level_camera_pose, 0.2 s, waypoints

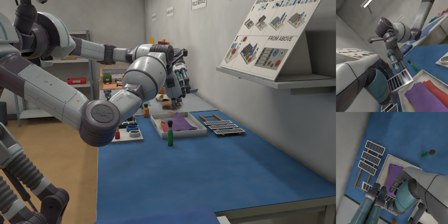R 28 275 1426, 5 43 90, 20 88 -43, 28, tips 22 34 153, 30 82 155, 6 82 154. L 71 273 1461, 21 88 -43, -5 45 89, 48, tips 21 -23 153, 30 -92 154, 6 -92 155. Base. Camera 455, 0 25 97, 100 2 0
R507569607505543590520588457028t500500500i500500500m500500500 L518568615521588457495545589048t500500500i500500500m500500500 B500500500

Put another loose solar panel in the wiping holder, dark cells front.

L518568615521588458494544590034t500494499i500503500m500502499
